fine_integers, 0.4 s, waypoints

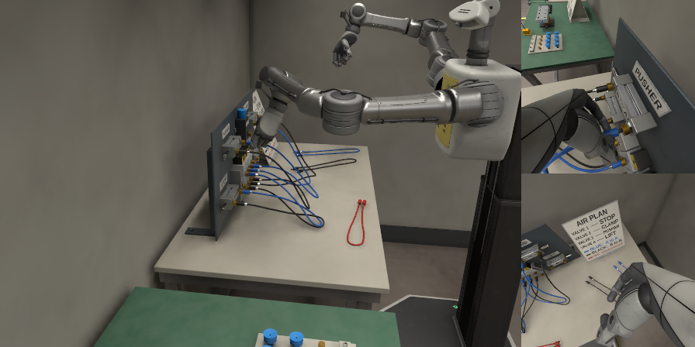R 464 -496 464, -14 74 -66, 60 -47 -65, 11, tips 17 31 122, 18 71 123, 7 47 80, -11 43 71. L 756 91 270, 50 -37 -79, 0 -91 42, 0, tips 18 -40 121, 19 -62 123, 7 -49 67, -11 -46 60. Base. Camera 471 1555 759, 16 -91 -37, -99 -17 0
46414,-49629,46415,-21571,-8049,-1792,1142,1653,3120,12175,1788,7101,12322,661,4663,7982,-1075,4312,7117,75615,9104,27021,26248,1541,6967,0,1796,-3959,12109,1894,-6213,12273,722,-4895,6728,-1083,-4640,6002,0,0,0

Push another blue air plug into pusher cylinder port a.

46429,-49635,46408,-21572,-8048,-1792,1156,1634,3117,12174,1780,7091,12321,626,4699,7935,-1073,4312,7126,75950,9064,27127,26249,1537,6967,2,1994,-6444,10905,2484,-3736,10614,722,-4872,6653,-1084,-4632,5999,7,-1,0
